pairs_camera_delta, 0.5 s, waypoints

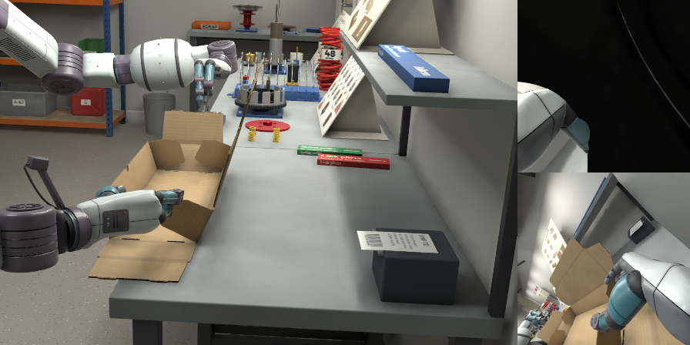R -188 36 1160, 7 -18 98, 100 6 -6, 50, tips 22 11 153, 21 108 155, 9 54 93. L -144 -173 1742, -8 90 -43, 3 43 90, 26, tips 21 -26 153, 22 -90 155, 8 -54 93. Base. Camera 1221, 4 -96 -29

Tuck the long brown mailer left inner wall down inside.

R: position x=+1 y=-4 z=+22 grip=+12 thumb thumb_x=+0 thumb_y=-9 thumb_z=+0 index index_x=+0 index_y=+9 index_z=+0 middle middle_x=+0 middle_y=+0 middle_z=-1 | L: position x=+0 y=+0 z=+0 rotation rx=+0.1 ry=+0.0 rz=+0.0 grip=+1 thumb thumb_x=+0 thumb_y=+0 thumb_z=+0 index index_x=+0 index_y=+0 index_z=+0 middle middle_x=+0 middle_y=+0 middle_z=+0 | base forward=+0 left=+0 turn_left=+0.0
